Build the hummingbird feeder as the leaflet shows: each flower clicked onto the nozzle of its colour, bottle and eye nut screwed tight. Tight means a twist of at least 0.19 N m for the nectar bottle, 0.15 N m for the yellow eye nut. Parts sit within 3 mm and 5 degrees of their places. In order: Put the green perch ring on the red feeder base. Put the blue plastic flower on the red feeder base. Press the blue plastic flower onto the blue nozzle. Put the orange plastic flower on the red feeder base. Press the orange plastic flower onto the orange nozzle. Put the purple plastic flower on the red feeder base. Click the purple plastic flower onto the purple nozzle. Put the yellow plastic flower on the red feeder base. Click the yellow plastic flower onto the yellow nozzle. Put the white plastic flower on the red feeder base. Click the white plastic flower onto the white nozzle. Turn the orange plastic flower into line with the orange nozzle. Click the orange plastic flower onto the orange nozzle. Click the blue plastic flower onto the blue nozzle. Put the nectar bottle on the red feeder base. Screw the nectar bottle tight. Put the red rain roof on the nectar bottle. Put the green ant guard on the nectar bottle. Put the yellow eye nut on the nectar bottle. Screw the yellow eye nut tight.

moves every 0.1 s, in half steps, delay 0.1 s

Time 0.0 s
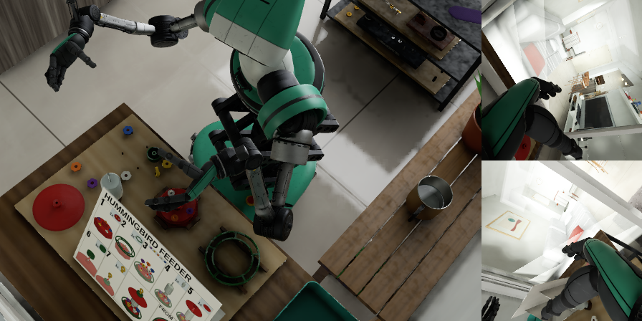C564 R418831471543488411412517455096t515488623i521606624m504606625r487607622l472604602e473891558 L481797379402490516519469593096t515512623i521394624m504394625r487393622l472396602e559874383

hold
Rm500498500
Ri498500500m500481499r500489501l500498501 L500500500
Ri496500500m500456485r500458494l502476507
Ri495500500m502445462r502437467l506446496
Rm502460457r503450448l507440468
Ri498500500m502483470l505463455
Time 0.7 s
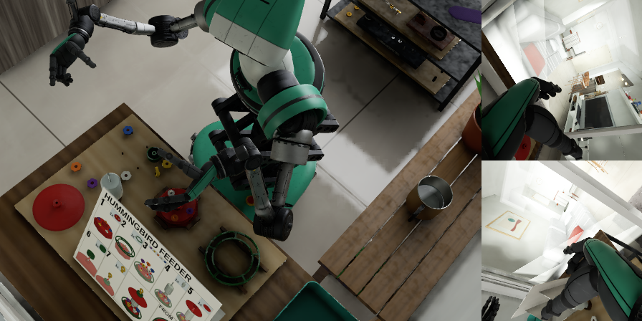C564 R418832471543488411412517455073t515488623i516604624m505547590r489542590l477549597e473891558 L480797379402490516519469593096t515512623i521394624m504394625r487393622l472396602e560874383

Rl501489465
Rm500499494l500500486
Rm500500495r500501495l500501494
R502494500 L502494502
R504484502r500500498e498480516 L504484502e491492507
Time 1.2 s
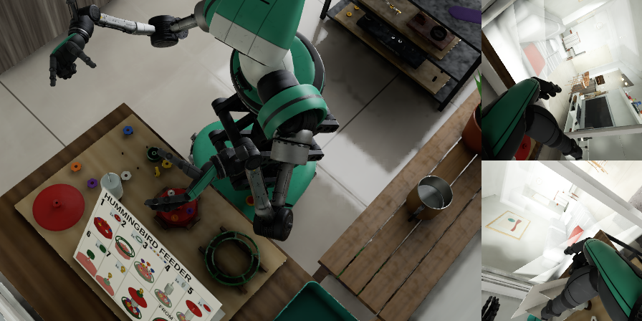C564 R418831471543488411412517455072t515488623i515606624m506543575r490540567l479539560e473891558 L480797379402490516519469593096t515512623i521394624m504394625r487393622l472396602e559873383

R504472502500500502500r500500499e502460524 L506474503e487484513
R504460504e506446525 L506462503500500502500e490474519
R504456502e508440519 L504456502e492466519
R502450500e506434517 L502448500e490456517
R500446500e505432515 L502444500e488452515
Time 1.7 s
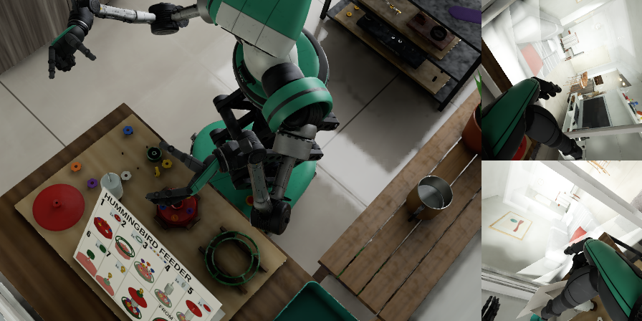C564 R419820472543488411412516455072t515488623i515606624m506543574r490540566l479539560e474877564 L482786379402489517519470593096t515512623i521394624m504394625r487393622l472396602e556865387

R500450502e505436513 L500448500500500500500e492454515
R500456500e507442509 L500454500e496458516
R500458500e507446507 L500458502e498462516
R500460500e508448505 L500460500e500462516
R500460500e508448505 L500460500e500462516
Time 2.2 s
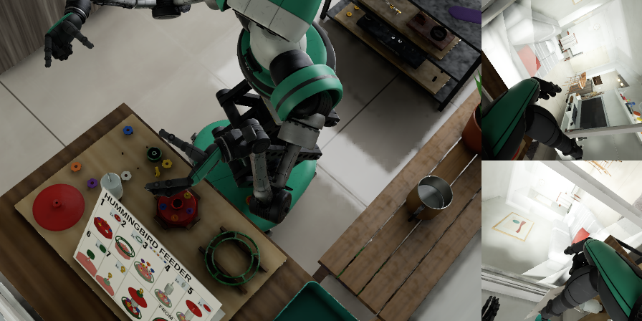C564 R419808472543488411412517455072t515488623i515606624m506543574r490540566l479539560e475861566 L482774379402489517519470593096t515512623i521394624m504394625r487393622l472396602e555853391

R500458500e508446505 L500458500e498460516
R500460500e508446505 L500458500e498460516
R500458500e508446505 L500458500e499460514
R498458500e506448505 L500456500e497458514
R498460500e506450503 L498460500e497460514
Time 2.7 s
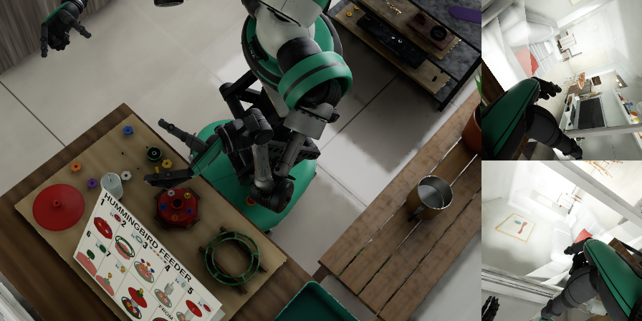C564 R419797472543488411412517455072t515488623i515606624m506543574r490540566l479539560e477847567 L482763379402489517519470593096t515512623i521394624m504394625r487393622l472396602e554843395

R500460500e506450503 L498460500e497460514
R500460500e506450503 L498460500e497460514
R500460500e506450505 L500458500e497460514
R500460500e506450505 L500460500e495460514
R500460500e504450502 L500460500e495460514
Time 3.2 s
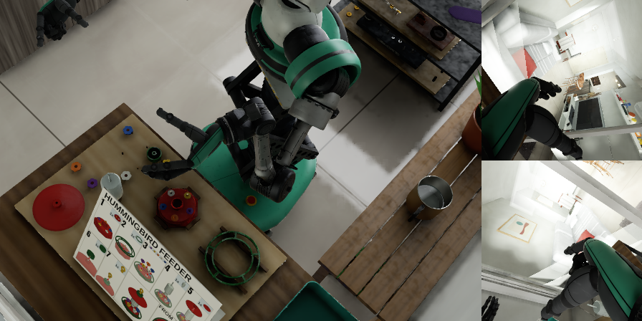C564 R418786471543488411412517455072t515488623i515606624m506543574r490540566l479539560e478834568 L481752379402489517519470593096t515512623i521394624m504394625r487393622l472396602e553832398

R498460500e504450502 L498460500e492460515
R498460500e504450502 L498460498e490460515
R498462500e504452504 L498462500e490462517
R500470500e506456505 L500468500500500498500e492466519
R500478500e508462505 L500478500e492476521
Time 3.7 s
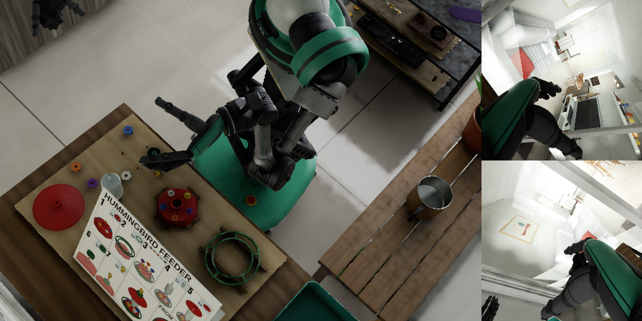C564 R418777471543488411412517455072t515488623i515606624m506543574r490540566l479539560e479821568 L481742379402490517519469593096t515512623i521394624m504394625r487393622l472396602e551822403

R500490500500500498500e504476504 L498488500e490488519
Le491498511
hold
hold
hold
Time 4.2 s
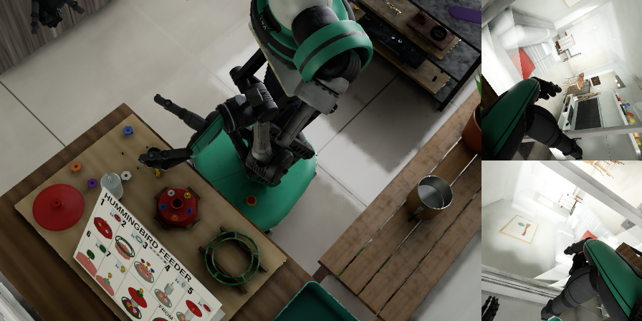C564 R418776471543488411412518455072t515488623i515606624m506543574r490540566l479539560e480818569 L480741379402490517519469593096t515512623i521394624m504394625r487393622l472396602e550821405

hold
B500500503
B501501512
B502502524
B503504537
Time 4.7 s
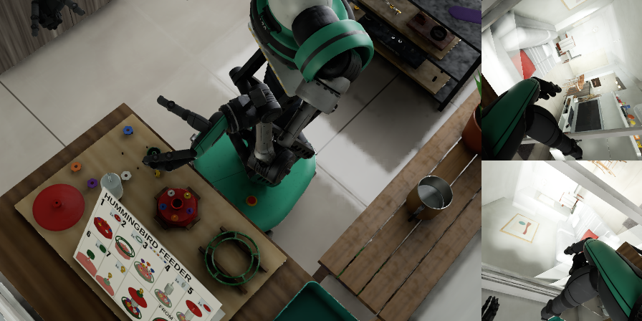C564 R419776468545488412413517453072t515488623i515606624m506543574r490540566l479539560e479818568 L483741377401490514517469594096t515512623i521394624m504394625r487393622l472396602e551821405

B504505549
B504506559
B505506568
B505507574
B506507577
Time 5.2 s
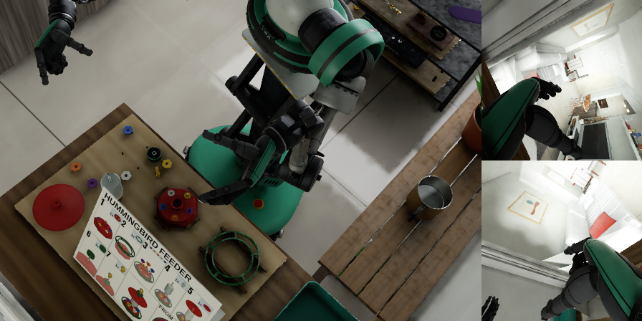C564 R431776430565488425427517434072t515488623i515606624m506543574r490540566l479539560e466818540 L515741356401490491494469595096t515512623i521394624m504394625r487393622l472396602e575821399

R500498500 B506508578
B506507578
B505507574
B505507568
B504506560
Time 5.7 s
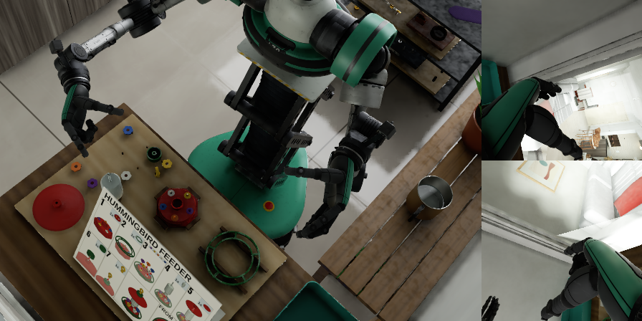C564 R454776393581488443445517418072t515488623i515606624m506543574r490540566l479539560e461818512 L553741343406490467471469591096t515512623i521394624m504394625r487393622l472396602e599821400

B504504550
B503503539
B502503526
B501502512
hold
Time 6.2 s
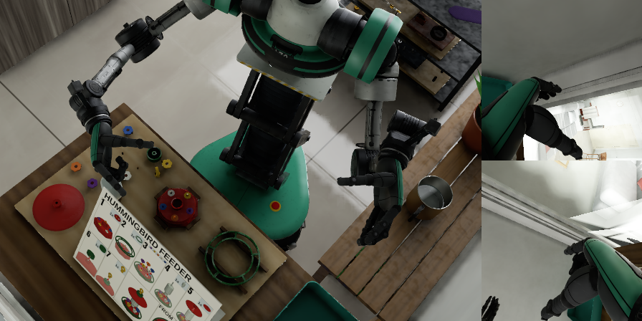C564 R471776375589488456458517411072t515488623i515606624m506543574r490540566l479539560e461818491 L577741340412490453458469585096t515512623i521394624m504394625r487393622l472396602e616821403

hold
hold
hold
R502498498500500496500
R507494495501500490500
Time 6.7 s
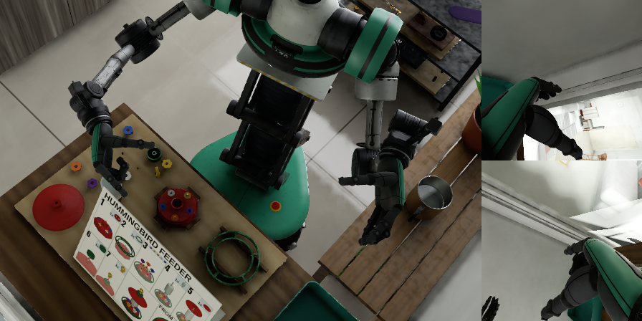C564 R471775375589487455458518411072t515488623i515606624m506543574r490540566l479539560e461818491 L577741340412490453458469585096t515512623i521394624m504394625r487393622l472396602e616821403

R511490493502500482500
R513486489503500474500e504504496
R515482487501500466500e504504496
R518478484502500458500e507506495
R520478482505498448500e511510493
